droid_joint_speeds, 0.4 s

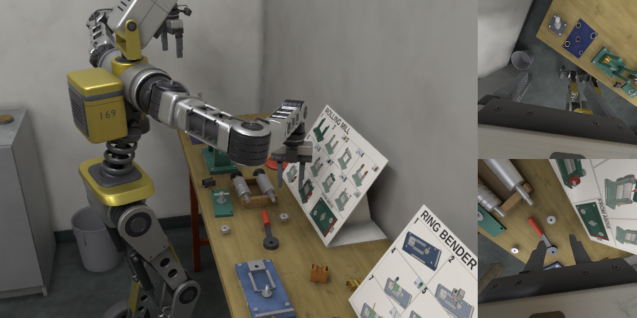R joints 75 84 -82 119 -97 92 -14, 328 -393 131, -8 -12 -99, 76 -66 2, 46. L joints 124 75 -93 112 -69 113 -138, 339 342 342, 0 0 -100, 0 -100 0, 110. Torso joints 442. Base. Camera -437 -1276 815, 49 74 -46, 83 -55 1

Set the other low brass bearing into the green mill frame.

[-0.13, 0.30, -0.02, -0.21, -0.14, -0.26, 0.21, 0.58, 0.00, 0.00, 0.00, 0.00, 0.00, 0.00, 0.00, 0.00, 0.000, 0.000, 0.000, 0.000]
